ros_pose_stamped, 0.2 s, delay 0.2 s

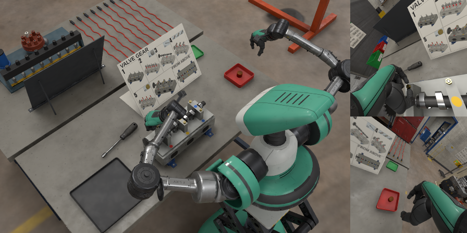R 472 -399 251, 0 0 -100, 97 -25 0, 23, tips 15 21 125, 15 73 125, 6 44 74, -10 40 66, -21 39 59. L 482 199 155, -1 -2 -100, -90 -43 2, 7, tips 17 -31 107, 18 -63 108, 7 -43 74, -10 -40 66, -21 -39 59. Base. Camera -263 698 1404, 47 -38 -80, -65 -76 -2
right_pose: {position: {x: 0.4718, y: -0.3989, z: 0.2509}, orientation: {x: 0.791, y: 0.612, z: -0.001, w: 0.000}}
right_gripper: {position: 0.0228}
right_thumb: {thumb_x: 0.0149, thumb_y: 0.0206, thumb_z: 0.1247}
right_index: {index_x: 0.0150, index_y: 0.0732, index_z: 0.1251}
right_middle: {middle_x: 0.0058, middle_y: 0.0435, middle_z: 0.0743}
right_ring: {ring_x: -0.0096, ring_y: 0.0402, ring_z: 0.0656}
right_little: {little_x: -0.0213, little_y: 0.0389, little_z: 0.0594}
left_pose: {position: {x: 0.4823, y: 0.1990, z: 0.1549}, orientation: {x: 0.847, y: -0.532, z: 0.000, w: 0.010}}
left_gripper: {position: 0.0073}
left_thumb: {thumb_x: 0.0174, thumb_y: -0.0308, thumb_z: 0.1066}
left_index: {index_x: 0.0177, index_y: -0.0631, index_z: 0.1078}
left_middle: {middle_x: 0.0066, middle_y: -0.0431, middle_z: 0.0736}
left_ring: {ring_x: -0.0096, ring_y: -0.0400, ring_z: 0.0659}
left_little: {little_x: -0.0214, little_y: -0.0395, little_z: 0.0595}
base: {forward: 0.0000, left: 0.0000, turn_left: 0.000}

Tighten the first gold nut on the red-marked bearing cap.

right_pose: {position: {x: 0.4721, y: -0.3993, z: 0.2502}, orientation: {x: 0.791, y: 0.612, z: -0.001, w: 0.000}}
right_gripper: {position: 0.0226}
right_thumb: {thumb_x: 0.0150, thumb_y: 0.0206, thumb_z: 0.1247}
right_index: {index_x: 0.0150, index_y: 0.0734, index_z: 0.1252}
right_middle: {middle_x: 0.0057, middle_y: 0.0436, middle_z: 0.0745}
right_ring: {ring_x: -0.0097, ring_y: 0.0402, ring_z: 0.0651}
right_little: {little_x: -0.0207, little_y: 0.0392, little_z: 0.0596}
left_pose: {position: {x: 0.4802, y: 0.1979, z: 0.1545}, orientation: {x: 0.995, y: -0.102, z: -0.002, w: 0.000}}
left_gripper: {position: 0.0014}
left_thumb: {thumb_x: 0.0174, thumb_y: -0.0358, thumb_z: 0.1066}
left_index: {index_x: 0.0187, index_y: -0.0581, index_z: 0.1078}
left_middle: {middle_x: 0.0065, middle_y: -0.0434, middle_z: 0.0736}
left_ring: {ring_x: -0.0096, ring_y: -0.0399, ring_z: 0.0655}
left_little: {little_x: -0.0209, little_y: -0.0396, little_z: 0.0589}
base: {forward: -0.0001, left: 0.0001, turn_left: 0.000}
